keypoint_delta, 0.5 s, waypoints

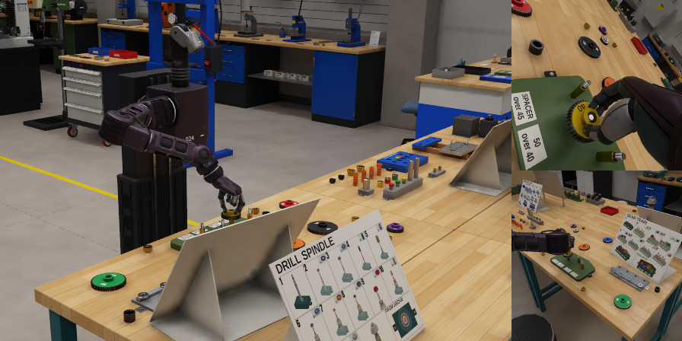R -65 722 1959, 0 100 0, 100 0 -8, 21, tips 13 22 104, 20 56 105, 5 55 105, -8 36 47, -18 35 43. Base. Camera 1671, 0 29 96, 100 -2 0

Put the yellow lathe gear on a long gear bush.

R501512500513501499485501501t502517496i498491498m500491497r500499500l501499500 B500500500
